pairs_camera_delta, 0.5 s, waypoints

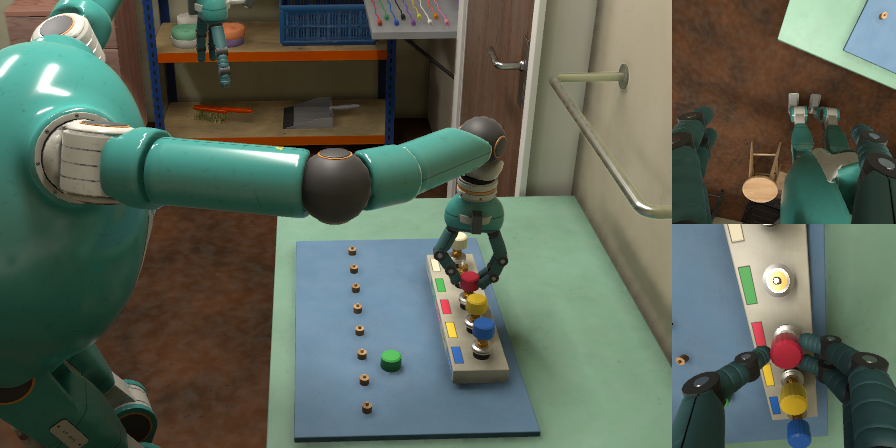R 212 82 1461, -1 87 49, 100 3 -4, 25, tips 0 -20 145, 12 22 146, -12 21 146. L -222 -291 1690, 0 87 49, 33 46 -82, 126, tips 0 75 145, 12 -74 147, -12 -74 147. Base. Camera 880, 0 -87 -49

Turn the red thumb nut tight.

R: position x=+1 y=-1 z=+0 rotation rx=+0.1 ry=+50.8 rz=+28.1 grip=-18 thumb thumb_x=+0 thumb_y=+24 thumb_z=-11 index index_x=+0 index_y=-19 index_z=-6 middle middle_x=+0 middle_y=-20 middle_z=-7 | L: position x=-1 y=+0 z=+0 | base forward=-1 left=+0 turn_left=+0.0
